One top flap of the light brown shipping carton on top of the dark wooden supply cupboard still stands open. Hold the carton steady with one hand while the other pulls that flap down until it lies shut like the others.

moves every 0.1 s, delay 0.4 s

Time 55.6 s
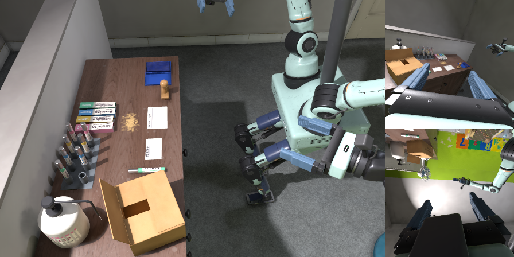C551 R525636489512518402596523516094e592616548 L560638359418514556555490583094e648627390

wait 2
R500501500
Re499494500 L500501500e501495499
Re498490500 Le502492498
Re498485500 Le502489498
Re497484500 Le503487497
Re496482499 Le503486497
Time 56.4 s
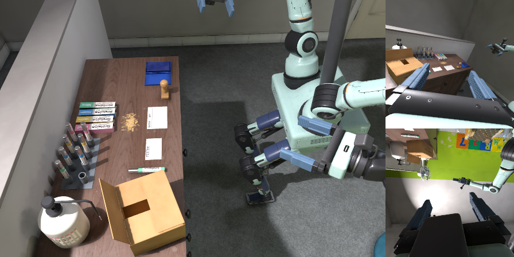C551 R525636489512518402596523516094e592616548 L560638359418514556555490583094e648627390

R500501500e495479499 Le503484496
Re494477499 Le502482496
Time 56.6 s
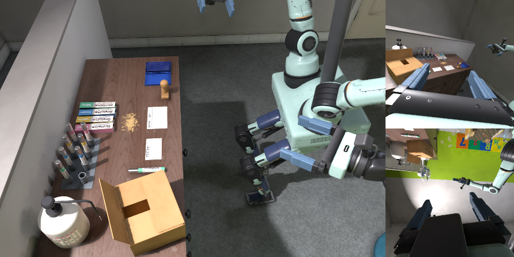C551 R525636489512518402596523516094e592615548 L560638359418514556555490583094e648626389

R500501500e493475499 L500501500e502481496
Re492474499 Le502481495
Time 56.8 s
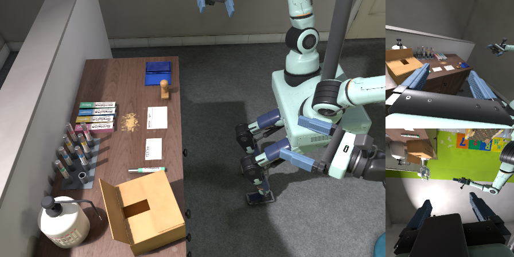C551 R525636489512518402596523516094e592612548 L560638359418514556555490583094e648624389

Re491474499 Le502481495
Re490473499 Le501481495
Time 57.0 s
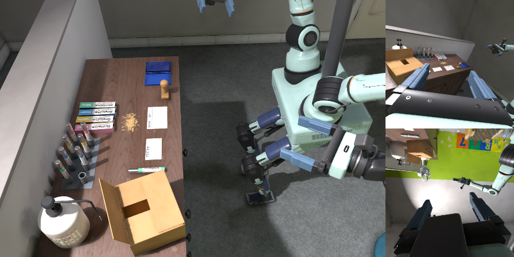C551 R525636489512518402596523516094e591609548 L560638359418514556555490583094e649621388

Re489473499 Le500481495
Re488472499 Le500482495
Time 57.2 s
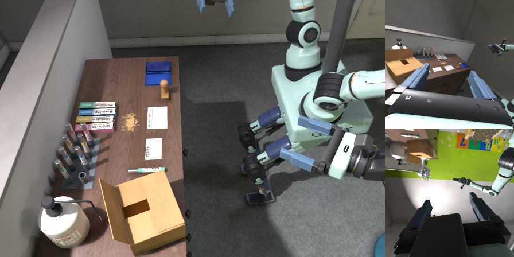C551 R525636489512518402596523516094e590605548 L560638359418514556555490583094e649618388

Re487473499 Le500483495
Re487475499 Le499485495
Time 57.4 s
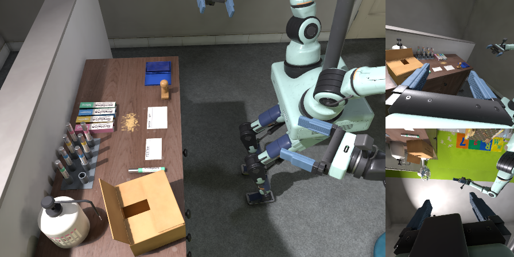C551 R525636489512518402596523516094e588600548 L560639359418514556555490583094e650615387

R500500500e488478499 L500500500e498487496
Re489482499 L500499500e498489497
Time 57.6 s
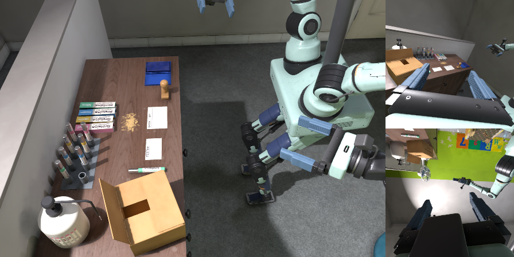C551 R525636489511518402596523515094e587596548 L560639359418514556555490583094e650612386

R500499500e491486499 L500499500e498492498
Re494490499 L500499500e499494499
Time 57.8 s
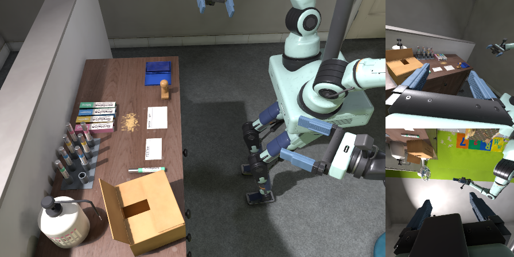C551 R525636489511518402596523515094e584591548 L560639359418514556555490583094e650609385

hold
hold
